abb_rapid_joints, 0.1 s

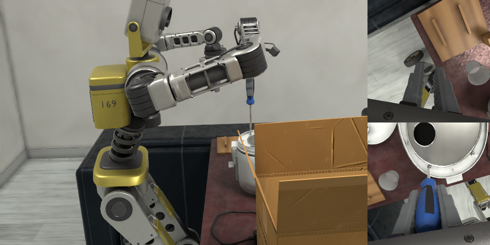R joints 106 5 -85 88 -74 99 -84, 379 50 322, -1 -3 -100, -20 -98 3, 24. L joints 96 96 -87 127 96 -99 74, 290 391 243, -1 0 -100, 69 -73 0, 15. Torso joints 395. Base. Camera 128 -1618 817, 1 94 -33, 100 -4 -7
T_ROB_R: MoveAbsJ [105.6,4.6,-84.8,88.0,-74.4,98.7,-83.6], vmax, fine, tool0;
T_ROB_R: g_MoveTo 23.9;
T_ROB_L: MoveAbsJ [96.4,96.2,-86.6,126.8,95.6,-98.5,74.5], vmax, fine, tool0;
T_ROB_L: g_MoveTo 14.5;
Set_torso [395.1];
Set_base [0.0,0.0,0.0];

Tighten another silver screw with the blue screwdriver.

T_ROB_R: MoveAbsJ [104.7,8.4,-84.5,92.6,-75.1,95.6,-77.8], vmax, fine, tool0;
T_ROB_R: g_MoveTo 0.0;
T_ROB_L: MoveAbsJ [96.4,96.1,-86.6,126.6,95.6,-98.5,74.3], vmax, fine, tool0;
